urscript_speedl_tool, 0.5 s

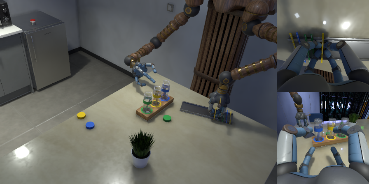R 135 994 1566, 53 0 -85, -60 70 -38, 97, tips 0 -58 179, 59 0 179, 0 58 179, -59 -1 179. L 576 1095 1324, 0 100 0, -89 0 -46, 21, tips 0 20 179, 20 0 179, 0 -20 178, -20 0 179. Base. Camera 1123, 3 58 81, 100 -6 0

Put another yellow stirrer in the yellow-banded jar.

speedl(in_tool([0.000, 0.000, 0.001, 0.00, 0.00, 0.00]), a=5) # right
rq_move(128) # right
set_thumb([0.000, 0.000, 0.000]) # right
set_index([0.000, 0.000, 0.000]) # right
set_middle([0.000, 0.000, 0.000]) # right
set_ring([0.000, 0.000, 0.000]) # right
speedl(in_tool([0.002, -0.002, 0.011, 0.00, 0.00, 0.00]), a=5) # left
rq_move(255) # left
set_thumb([0.000, -0.020, -0.008]) # left
set_index([-0.027, 0.000, -0.011]) # left
set_middle([0.000, 0.026, -0.010]) # left
set_ring([0.029, 0.000, -0.009]) # left
set_base([0.000, 0.000, 0.000])
